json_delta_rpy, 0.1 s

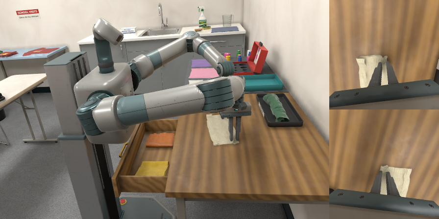R 581 36 834, 0 0 -100, -99 -13 0, 15. L 554 256 834, 0 0 -100, 98 19 0, 16. Base. Camera 471 -1057 1497, -16 89 -42, 99 14 -9

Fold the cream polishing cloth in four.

{"right": {"position": {"x": 0.7, "y": 0.1, "z": -0.1}, "rotation": {"roll": -0.2, "pitch": 0.1, "yaw": 0.0}, "grip": 0.08}, "left": {"position": {"x": 1.1, "y": -0.3, "z": 0.0}, "rotation": {"roll": 0.1, "pitch": -0.1, "yaw": 0.0}, "grip": 0.08}}
